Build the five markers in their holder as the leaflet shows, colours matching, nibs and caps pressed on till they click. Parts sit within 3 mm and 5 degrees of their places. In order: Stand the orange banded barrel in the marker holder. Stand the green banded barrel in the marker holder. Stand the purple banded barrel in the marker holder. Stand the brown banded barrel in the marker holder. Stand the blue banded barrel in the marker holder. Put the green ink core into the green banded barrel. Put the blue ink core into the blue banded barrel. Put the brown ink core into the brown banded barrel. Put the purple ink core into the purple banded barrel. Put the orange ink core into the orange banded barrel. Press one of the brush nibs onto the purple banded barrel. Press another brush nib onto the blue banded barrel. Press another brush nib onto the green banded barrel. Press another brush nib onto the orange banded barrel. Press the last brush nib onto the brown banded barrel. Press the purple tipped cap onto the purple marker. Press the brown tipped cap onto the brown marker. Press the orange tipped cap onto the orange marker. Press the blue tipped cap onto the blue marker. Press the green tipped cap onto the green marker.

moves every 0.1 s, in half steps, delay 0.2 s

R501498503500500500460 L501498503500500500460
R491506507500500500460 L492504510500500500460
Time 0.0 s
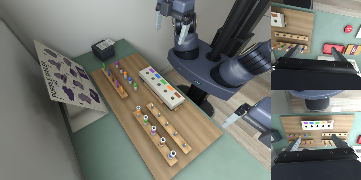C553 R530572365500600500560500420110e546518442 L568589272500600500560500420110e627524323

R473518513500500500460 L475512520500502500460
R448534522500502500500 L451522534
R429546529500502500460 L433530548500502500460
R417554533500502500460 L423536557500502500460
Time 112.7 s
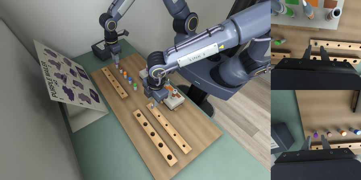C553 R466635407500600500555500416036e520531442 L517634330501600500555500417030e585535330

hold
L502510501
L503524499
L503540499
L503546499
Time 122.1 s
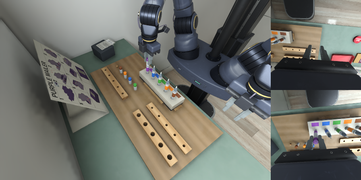C553 R513618381500600500555500416017e539521444 L576602298500600500555500416030e641520335

hold
R501504503
R501498503500500500519
hold
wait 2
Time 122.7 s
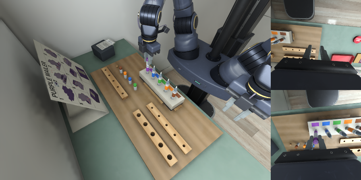C553 R513618381500600501555500416017e539521444 L576602298500600500555500416030e641520335

R502492501
R501474503
R498452504
R486432507
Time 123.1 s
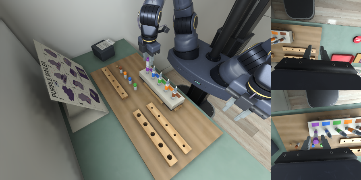C553 R513618381500600501555500416036e539521444 L576602298500600500555500416030e641520335

R469428511
R449462518
R433508526
R425548530500500500500
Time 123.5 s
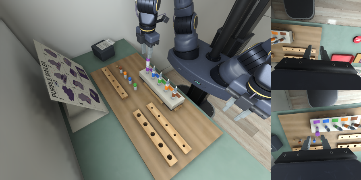C553 R510605382500600500555500416036e542520449 L576602298500600500555500416030e641520335

R426566528
R426576528
R426578528
R428578529e442530478
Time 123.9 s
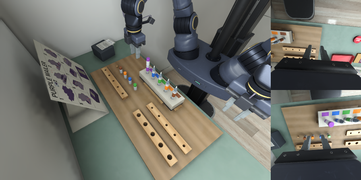C553 R495612388501600500555500416036e537522446 L576602298500600500555500416030e641520335

R428576529
R441562523
R459544516
R479522509
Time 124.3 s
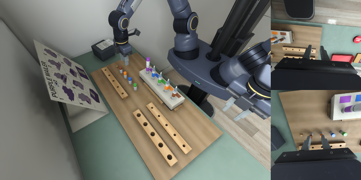C553 R479629393501600500555500416036e525528440 L576602298500600500555500416030e641520335

hold
hold
R502498501
R502502501
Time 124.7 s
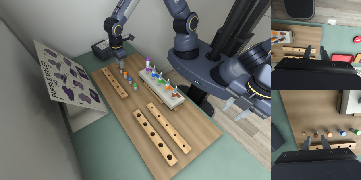C553 R474635395500600500555500416036e520531439 L576602298500600500555500416030e642520335

R502512501
R502522501
R502536501
R502544501
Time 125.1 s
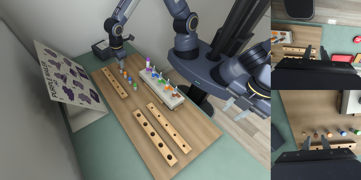C553 R474636395500600500555500416036e520531438 L576602298500600500555500416030e641520335

R502536501
R500522500
hold
hold
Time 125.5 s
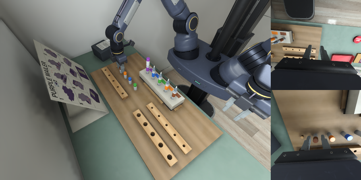C553 R474644395500600500555500416036e517534436 L576602298500600500555500416030e641520335

R501498503
R501498503500500500464
hold
hold
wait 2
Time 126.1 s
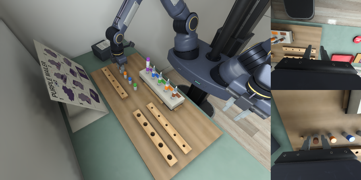C553 R473645395500600500555500416036e516535436 L576602298500600500555500416030e642520335

hold
hold
hold
R502486501
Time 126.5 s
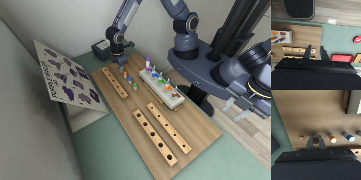C553 R473645395500600500555500416017e516535436 L576602298500600500555500416030e641520335

R502462501
R512432492
R529414477
R548412462
R565428447
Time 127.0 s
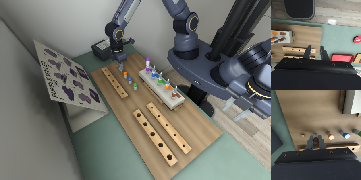C553 R474638395500600500555500416017e520532438 L576602298500600500555500416030e642520335

R578442437
R581454434
R585458429
R587462430
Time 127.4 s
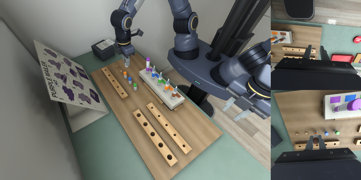C553 R487623384500600500555500416017e529526438 L576602298500600500555500416030e641520335

R587462430
R588462428
R585462431
R588462428
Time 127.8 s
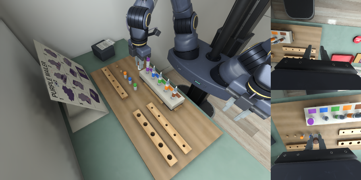C553 R505614369500600500555500416017e534523434 L576602298500600500555500416030e641520335

R585464431
R585464431
R587470430
R587484430
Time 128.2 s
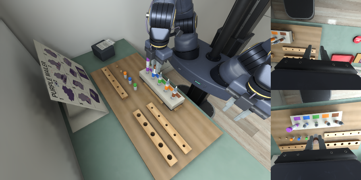C553 R522607354500600500555500416017e538523427 L576602298500600500555500416030e641520335

R572506441
R546528463
R522532483
R508516497
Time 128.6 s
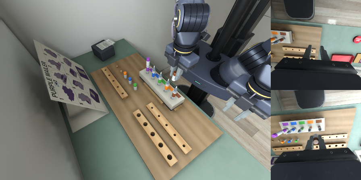C553 R539603340500600501555501416017e543524415 L576602298500600500555500416030e641520335

hold
hold
hold
hold
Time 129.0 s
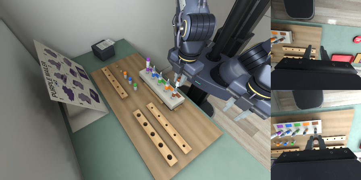C553 R542608337500600500555500416017e544525412 L576602298500600500555500416030e641520335

R498500504
R498500506
hold
hold
hold
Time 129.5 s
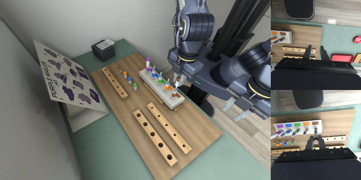C553 R542608338500600500555500416017e543525412 L576602298500600500555500416030e641520335

R502512501
R502526501
R501538503
R501542503
R501536503
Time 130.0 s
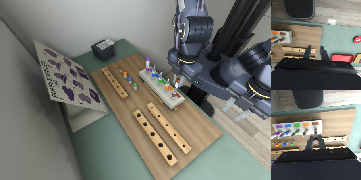C553 R542610338500600500555500416017e543525411 L576602298500600500555500416030e641520335

R500526504
R500518504
R501514503
hold
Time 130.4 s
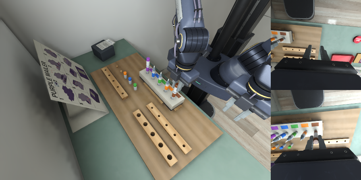C553 R542618338500600500555500416017e542527409 L576602298500600500555500416030e641520335

hold
hold
hold
R500506504
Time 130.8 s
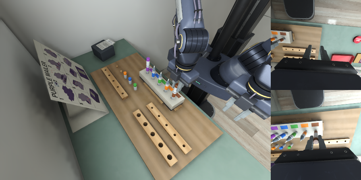C553 R542618338500600500555500416017e542527409 L576602298500600500555500416030e641520335

R500498504500500500519
hold
R501498503
hold
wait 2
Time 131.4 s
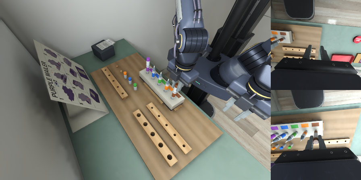C553 R542618338500600500555500416017e542527409 L576602298500600500555500416030e641520335

R501494503
R499472502
R498448504
R489436511
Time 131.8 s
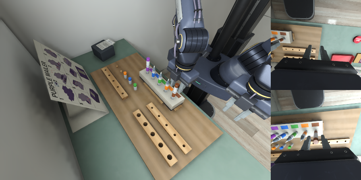C553 R542618338500600500555500416036e543527409 L576602298500600500555500416030e641520335

R476442522
R448470543
R423502561
R413528568
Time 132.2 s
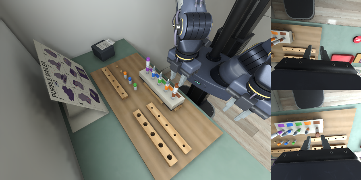C553 R540606340500600500555500416036e543524415 L576602298500600500555500416030e641520335

R413536570
R413542570
R414540566
R413542570
